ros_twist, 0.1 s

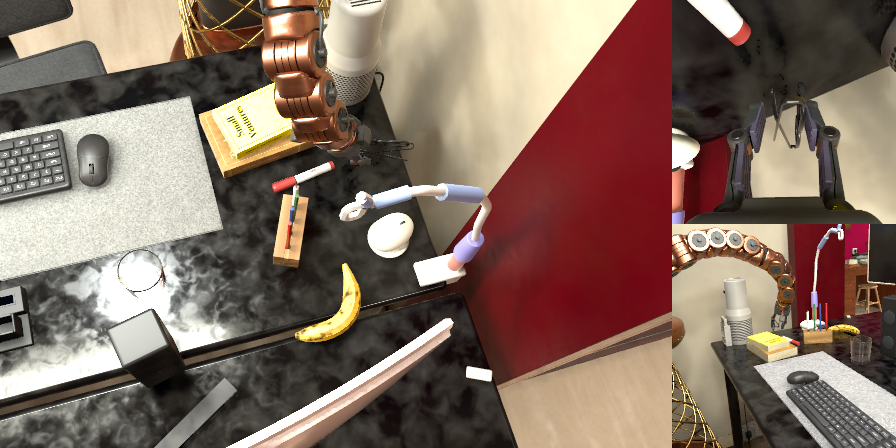R 640 65 57, -9 50 -86, -93 28 25, 39. Camera 1203 -280 1309, -31 18 -93, 28 96 9

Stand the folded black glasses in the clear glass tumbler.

twist: {linear: {x: 0.004, y: -0.033, z: 0.142}, angular: {x: -0.21, y: -0.56, z: 0.27}}
gripper: {position: 0.030}
